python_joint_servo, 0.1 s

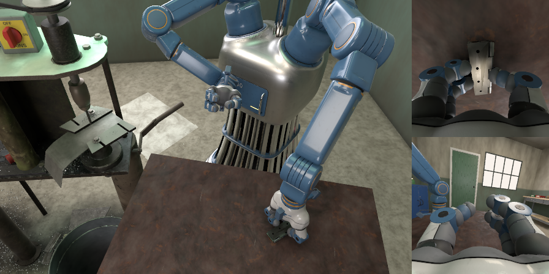R joints 24 89 28 124 123 92 -152, 438 82 209, 78 52 36, 54 -84 6, 14, tips 0 -19 115, 15 18 117, -15 18 117. L joints 29 63 8 69 -39 44 -107, 545 389 15, 2 4 -100, 31 95 4, 23, tips 0 24 107, 15 -22 109, -15 -22 109. Torso joints 113. Camera 1000 496 771, -54 -46 -71, -64 77 0
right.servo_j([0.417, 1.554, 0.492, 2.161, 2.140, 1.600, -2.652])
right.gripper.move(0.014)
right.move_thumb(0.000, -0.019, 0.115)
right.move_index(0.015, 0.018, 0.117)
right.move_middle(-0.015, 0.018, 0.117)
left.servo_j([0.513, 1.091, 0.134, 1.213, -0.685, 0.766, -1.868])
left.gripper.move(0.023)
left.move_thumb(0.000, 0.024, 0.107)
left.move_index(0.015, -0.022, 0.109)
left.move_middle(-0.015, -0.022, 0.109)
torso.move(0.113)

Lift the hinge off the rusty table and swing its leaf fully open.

right.servo_j([0.417, 1.554, 0.492, 2.160, 2.142, 1.599, -2.653])
right.move_thumb(0.000, -0.020, 0.116)
right.move_index(0.015, 0.018, 0.118)
right.move_middle(-0.015, 0.018, 0.118)
left.servo_j([0.527, 1.046, 0.136, 1.329, -0.682, 0.726, -1.848])
left.gripper.move(0.008)
left.move_thumb(0.000, 0.022, 0.107)
left.move_index(0.015, -0.020, 0.109)
left.move_middle(-0.015, -0.020, 0.109)
